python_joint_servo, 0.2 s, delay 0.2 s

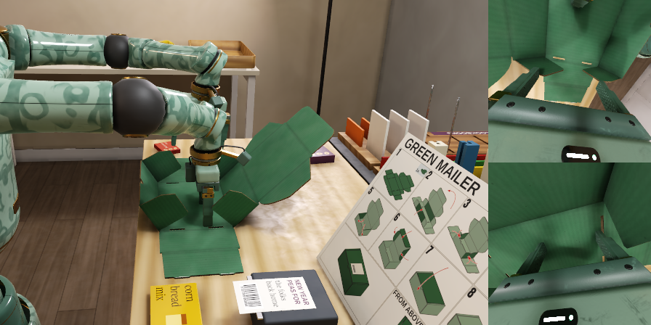R joints 102 8 -114 72 121 -80 89, 554 -35 15, 1 0 -100, -8 -100 0, 95. L joints 95 24 -83 75 130 -122 -2, 565 142 112, -12 2 -99, -99 8 12, 110. Torso joints 255. Base. Camera 377 -989 542, 25 89 -39, 97 -25 4
right.servo_j([1.780, 0.139, -1.981, 1.249, 2.117, -1.405, 1.562])
right.gripper.move(0.095)
left.servo_j([1.659, 0.414, -1.442, 1.306, 2.265, -2.132, -0.030])
left.gripper.move(0.110)
torso.move(0.255)
base.move(0.000, 0.000, 0.000)

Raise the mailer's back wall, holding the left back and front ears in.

right.servo_j([1.753, 0.130, -1.987, 1.220, 2.105, -1.393, 1.548])
left.servo_j([1.620, 0.478, -1.460, 1.442, 2.263, -2.100, 0.016])
torso.move(0.253)
